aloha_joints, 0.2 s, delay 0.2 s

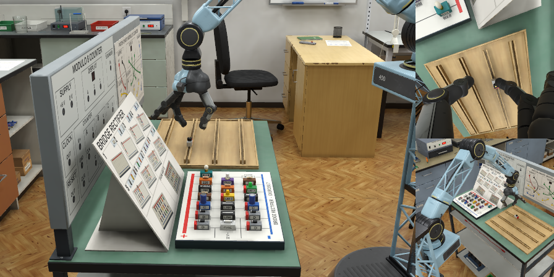R joints 4 48 -9 88 9 46 21, 801 -127 133, -1 0 -100, 80 -60 0, 45, tips 0 -36 176, 30 125 157, 0 33 178, -30 124 157. Torso joints 620. Camera 1096 1321 630, -22 -91 -35, -97 23 -1
[0.069, 0.833, -0.151, 1.530, 0.156, 0.795, 0.366, 0.30, 0.000, -0.036, 0.176, 0.030, 0.125, 0.157, 0.000, 0.033, 0.178, -0.030, 0.124, 0.157, 0.620]

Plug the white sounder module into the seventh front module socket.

[0.189, 0.868, -0.077, 1.491, 0.078, 0.792, 0.056, 0.30, 0.000, -0.036, 0.175, 0.030, 0.124, 0.158, 0.000, 0.033, 0.178, -0.030, 0.124, 0.157, 0.620]
